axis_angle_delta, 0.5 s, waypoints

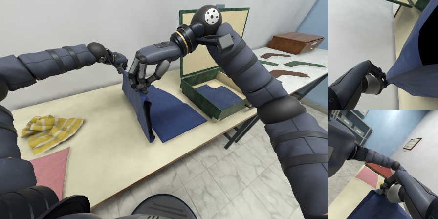R 370 113 306, -24 36 -90, -49 76 43, 0, tips 12 59 115, 21 43 120, 3 61 127, -13 52 123, -27 53 109. L 713 376 181, 38 37 -85, -88 43 -21, 0, tips 15 -44 123, 22 -57 126, 4 -54 125, -13 -49 122, -28 -51 109. Base. Head 10 45. Camera 130 14 482, 70 12 -71, 17 -99 0

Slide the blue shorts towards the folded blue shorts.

right position: 0.2 -0.5 -0.7; rotation: 0.59 -0.78 -0.22 0.1; thumb: 0.8 1.7 -1.2; index: -0.1 -0.8 -0.5; middle: 0.1 -1.7 -0.8; ring: 0.1 -0.1 -0.1; little: 0.0 0.0 0.0
left position: 0.3 -0.2 0.0; thumb: 0.2 -1.7 -0.7; index: -0.2 1.4 -0.6; middle: 0.0 0.4 -0.2; ring: 0.0 0.0 0.0; little: 0.0 0.0 0.0
base: 0.0 0.0 0.0
